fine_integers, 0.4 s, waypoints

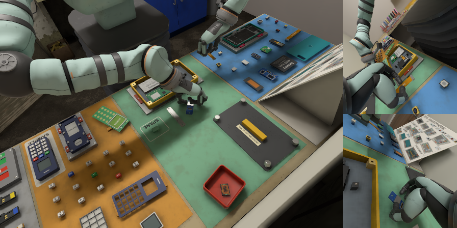R 453 6 2, 1 0 -100, 71 70 1, 14, tips 14 21 91, 15 58 92, 5 37 62. L 356 155 59, 0 0 -100, 0 100 0, 1, tips 14 -27 91, 16 -45 92, 5 -36 58. Base. Camera 771 -242 500, -53 28 -80, 57 82 -9
45285,614,151,12153,28929,95,1405,1412,2091,9097,1450,5815,9159,475,3697,6198,35553,15503,5854,-64,-31406,-23,90,1424,-2721,9096,1611,-4504,9152,549,-3636,5823,0,0,0

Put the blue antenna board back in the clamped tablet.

45239,653,-97,12155,28935,79,1336,1414,2232,9097,1451,5667,9156,472,3700,6211,35566,15496,5841,-64,-31405,-20,0,1477,-3225,8828,1668,-4123,8954,546,-3644,5821,-3,0,1
